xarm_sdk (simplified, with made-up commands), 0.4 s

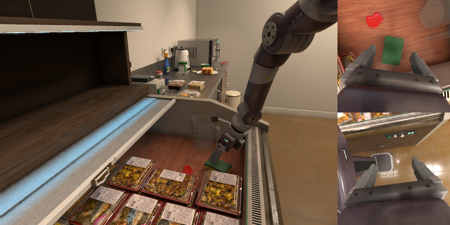R 353 10 466, -5 43 -90, 100 7 -2, 94. L 456 467 84, 17 39 -90, 93 -38 0, 94. Camera -264 406 544, 87 33 -37, 34 -94 -3
right.set_servo_cartesian([352.6, 10.4, 466.5, -178.6, -25.7, 93.2])
right.set_gripper_position(850)
left.set_servo_cartesian([456.1, 467.0, 83.5, 179.7, -25.2, 67.8])
left.set_gripper_position(847)

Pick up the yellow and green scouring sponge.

right.set_servo_cartesian([352.4, 10.1, 466.5, -178.7, -25.7, 93.3])
left.set_servo_cartesian([455.7, 471.5, 64.2, 179.7, -25.1, 67.8])
